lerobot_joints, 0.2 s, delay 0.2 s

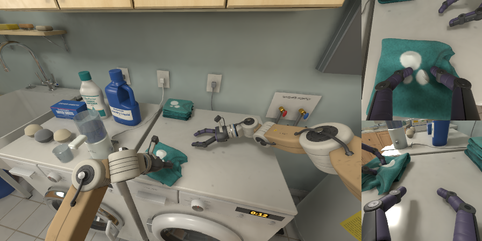R joints 80 27 -129 41 30 49 -163, 590 -158 30, 27 87 -41, 93 -35 -14, 60, tips 0 -38 146, 0 38 146. L joints 32 -7 -23 99 -60 -78 148, 490 1 30, 59 -37 -72, -53 -85 0, 34, tips 0 25 146, 0 -25 147. Torso joints 456. Base. Head -9 36. Camera 113 -15 491, 80 -12 -58, -15 -99 0
{"right_j1.pos": 80.2, "right_j2.pos": 26.5, "right_j3.pos": -129.1, "right_j4.pos": 41.4, "right_j5.pos": 29.6, "right_j6.pos": 49.3, "right_j7.pos": -163.3, "right_grip.pos": 48, "right_thumb_x.pos": 0.0, "right_thumb_y.pos": -38.5, "right_thumb_z.pos": 145.6, "right_index_x.pos": 0.0, "right_index_y.pos": 38.3, "right_index_z.pos": 146.3, "left_j1.pos": 31.8, "left_j2.pos": -6.6, "left_j3.pos": -23.4, "left_j4.pos": 99.0, "left_j5.pos": -59.9, "left_j6.pos": -78.3, "left_j7.pos": 147.8, "left_grip.pos": 27, "left_thumb_x.pos": 0.0, "left_thumb_y.pos": 25.1, "left_thumb_z.pos": 146.4, "left_index_x.pos": 0.0, "left_index_y.pos": -25.0, "left_index_z.pos": 146.8, "t1.pos": 456.1, "forward.pos": 0.0, "left.pos": 0.0, "turn_left.pos": 0.0, "pan.pos": -8.6, "tilt.pos": 35.5}

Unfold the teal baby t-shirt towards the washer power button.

{"right_j1.pos": 80.2, "right_j2.pos": 26.5, "right_j3.pos": -129.1, "right_j4.pos": 41.4, "right_j5.pos": 29.6, "right_j6.pos": 49.3, "right_j7.pos": -163.3, "right_grip.pos": 48, "right_thumb_x.pos": 0.0, "right_thumb_y.pos": -38.5, "right_thumb_z.pos": 145.6, "right_index_x.pos": 0.0, "right_index_y.pos": 39.3, "right_index_z.pos": 146.4, "left_j1.pos": 31.8, "left_j2.pos": -5.2, "left_j3.pos": -25.1, "left_j4.pos": 98.9, "left_j5.pos": -58.1, "left_j6.pos": -77.1, "left_j7.pos": 147.9, "left_grip.pos": 27, "left_thumb_x.pos": 0.0, "left_thumb_y.pos": 24.8, "left_thumb_z.pos": 146.5, "left_index_x.pos": 0.0, "left_index_y.pos": -25.4, "left_index_z.pos": 146.7, "t1.pos": 456.1, "forward.pos": 0.0, "left.pos": 0.1, "turn_left.pos": 0.0, "pan.pos": -8.7, "tilt.pos": 35.5}
